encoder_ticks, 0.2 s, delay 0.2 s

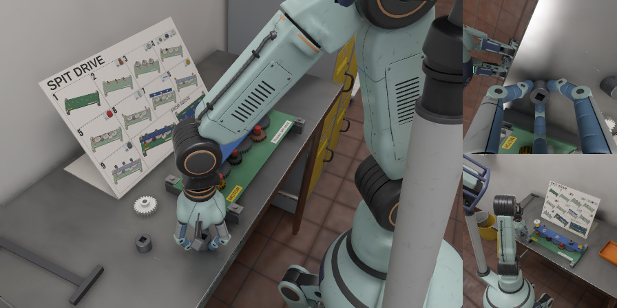R joints -36 2 128 -10 41 44, 265 199 877, -1 0 -100, 100 -1 -1, 27, tips 0 -21 147, 18 11 146, -19 11 146. Torso joints 164. Base. Camera 9 547 1499, 36 -65 -67, -87 -50 1
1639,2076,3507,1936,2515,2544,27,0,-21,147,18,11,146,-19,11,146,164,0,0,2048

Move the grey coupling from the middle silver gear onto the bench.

1639,2078,3508,1936,2513,2543,49,0,-33,147,28,16,146,-29,17,146,164,0,0,2048
